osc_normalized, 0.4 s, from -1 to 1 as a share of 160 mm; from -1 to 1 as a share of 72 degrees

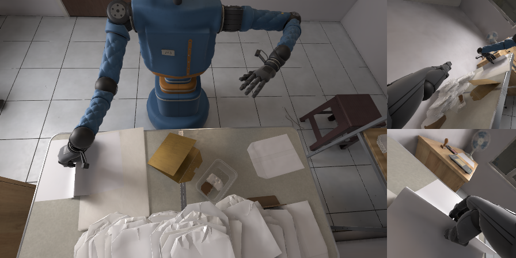R 707 -432 782, 0 3 -100, 9 -100 -3, 18, tips 17 30 123, 25 65 124, 6 66 125, -14 63 121. L 488 281 951, 48 -43 -77, -56 52 -64, 28, tips 57 -103 74, 33 -141 99, 6 -153 101, -22 -144 97. Camera 952 -17 1587, -43 9 -90, 7 100 6

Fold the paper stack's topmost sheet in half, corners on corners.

[0.001, 0.002, 0.151, 0.000, 0.000, 0.000, 0.97, 0.004, 0.066, -0.017, -0.001, -0.032, -0.006, 0.000, -0.023, -0.007, 0.000, 0.000, 0.000, 0.000, 0.000, 0.000, 0.000, 0.000, 0.000, 0.43, 0.000, 0.000, 0.000, 0.000, 0.000, 0.000, 0.000, 0.000, 0.000, 0.000, 0.000, 0.000]
